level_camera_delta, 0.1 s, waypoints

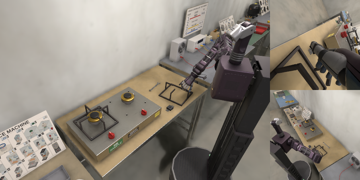R 417 934 1234, -27 94 21, -61 0 -79, 0, tips 54 80 67, 19 68 88, 4 71 93, -11 66 89, -26 58 76. Base. Camera 1030, 0 61 79, 100 0 0

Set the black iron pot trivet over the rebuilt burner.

R500500500500500499500t501500500m500500500r500500500l499500501 B500500500
